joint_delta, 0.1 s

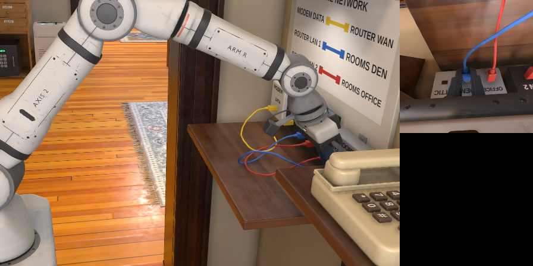R joints 13 31 83 7 39 -12, 741 -124 931, 47 -4 -88, 8 100 0, 14. Torso joints 342. Camera 154 -910 1370, 32 87 -38, 94 -32 5

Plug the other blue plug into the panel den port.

R499508489500502500486
